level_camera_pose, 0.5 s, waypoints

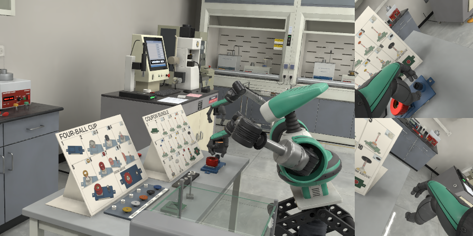R 243 440 2095, -1 100 -1, -88 0 48, 50, tips 15 14 125, 24 80 126, 6 80 126, -10 40 66, -21 39 60. L 239 553 1862, -1 100 0, 83 1 -55, 34, tips 15 -22 124, 23 -71 126, 6 -71 125, -10 -41 64, -22 -40 58. Base. Camera 612, 1 20 98, 100 -7 0
R561610774499600499412500548050t500500500i500500500m500500500r500500500l500500500 L560638716499600500583501445034t500500500i500500500m500500500r500500500l500500500 B500500500

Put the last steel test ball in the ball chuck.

Ri500499500 L560628716499600500583501445035r500500502l501500500
